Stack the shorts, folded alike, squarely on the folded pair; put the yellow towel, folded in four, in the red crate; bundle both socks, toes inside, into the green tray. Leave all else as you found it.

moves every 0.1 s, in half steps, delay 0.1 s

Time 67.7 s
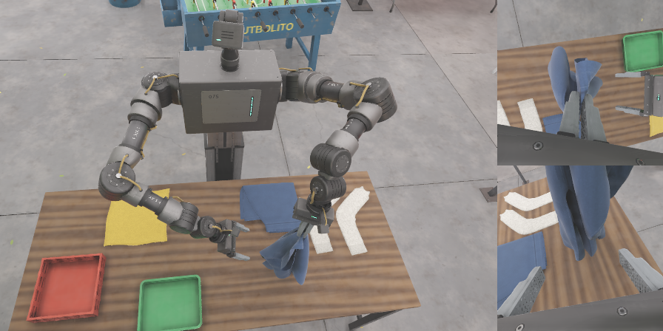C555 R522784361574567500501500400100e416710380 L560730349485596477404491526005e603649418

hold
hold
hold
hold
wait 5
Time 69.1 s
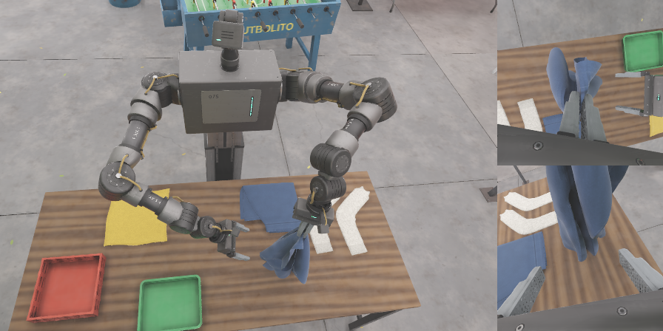C555 R522784361574567500501500400100e416710380 L560730349485596477404491526005e603649418

R511482509499498491490
R516474513501498487482
R518468514502498486500
R519468517500498485492
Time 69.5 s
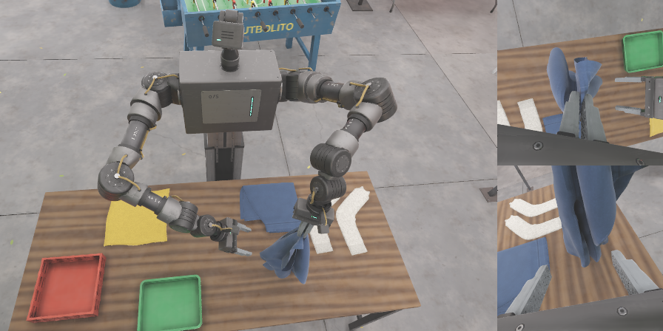C555 R524781362578563501502500400079e415711380 L560730349485596477404491526005e603649418

R519468517500498485500
R522466516500498485491
R520468515500498485500
R520470515500498485496e497506501 L499498502
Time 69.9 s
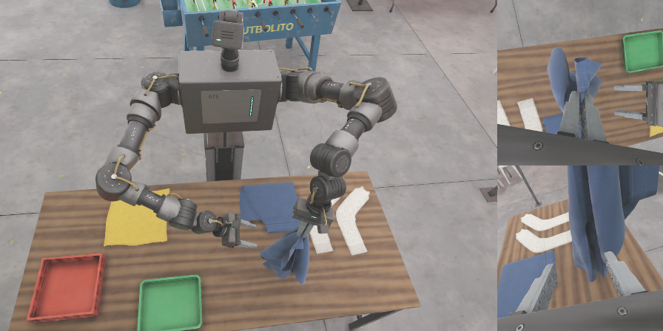C555 R528774365584554503503500400062e413713381 L560730349485596477404491526005e603649418

R528480512500498489500
R535492509
R542500505501500498500
R542504503501500498497
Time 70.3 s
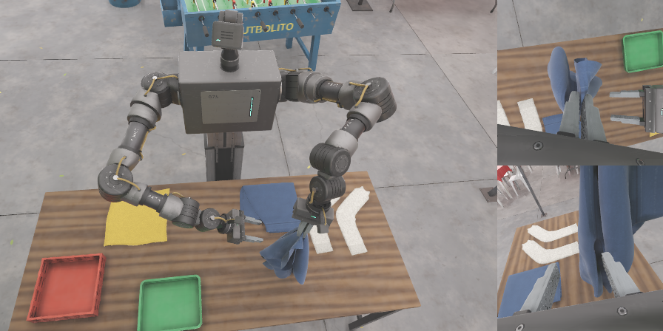C555 R534770368588547504504500400058e416714380 L560730349485596477404491526005e603649418

R541506496
R538506488
R534506482
R531508478
